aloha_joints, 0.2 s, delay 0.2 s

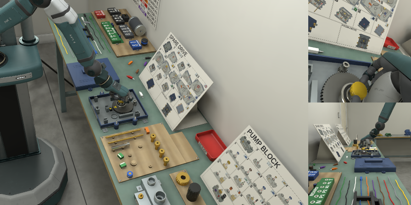R joints -64 41 113 -15 15, 289 521 45, -10 14 -98, 61 79 5, 14, tips 18 26 106, 17 66 108, 6 44 66. Torso joints 677. Base. Camera 1366 91 1109, -65 36 -67, 39 91 12
[-1.116, 0.716, 1.980, -0.269, 0.261, 0.15, 0.018, 0.026, 0.106, 0.017, 0.066, 0.108, 0.006, 0.044, 0.066, 0.677, 0.000, 0.000, 0.000]

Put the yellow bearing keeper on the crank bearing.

[-1.116, 0.723, 1.979, -0.282, 0.246, 0.12, 0.018, 0.027, 0.105, 0.018, 0.063, 0.107, 0.006, 0.044, 0.066, 0.677, 0.000, 0.000, 0.000]
